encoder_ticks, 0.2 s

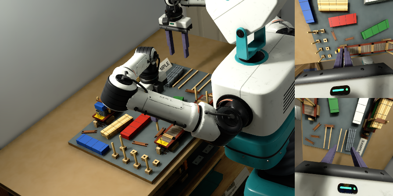R joints 98 43 -85 80 -86 102 -54, 532 -271 147, 0 0 -100, 100 3 0, 59. L joints 125 31 -115 112 -64 75 -112, 393 116 133, 1 1 -100, -6 -100 -1, 5. Torso joints 343. Base. Camera -486 1152 1203, 53 -61 -58, -81 -56 -15
3165,2535,1084,2961,1072,3204,1438,59,3473,2400,741,3324,1319,2907,770,5,343,0,0,2048

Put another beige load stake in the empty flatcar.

3164,2535,1084,2962,1072,3203,1439,59,3470,2315,774,3328,1340,2881,853,0,344,0,0,2048
